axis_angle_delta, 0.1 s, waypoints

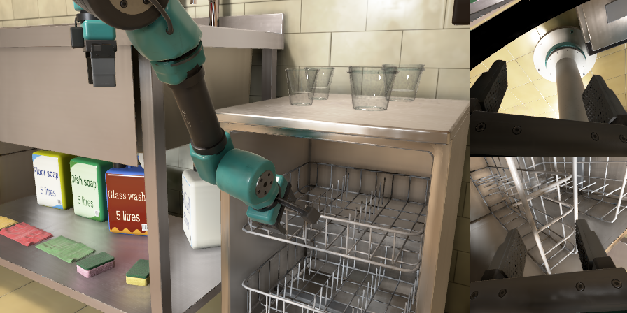R 659 329 508, 46 63 -62, -37 -50 -78, 62. L 306 329 789, 0 0 -100, 32 -95 0, 94. Camera 494 -498 833, 8 97 -23, 100 -8 0

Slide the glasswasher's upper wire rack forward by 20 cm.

right position: 1.5 1.8 -1.8; rotation: 0.01 -0.21 0.98 0.5
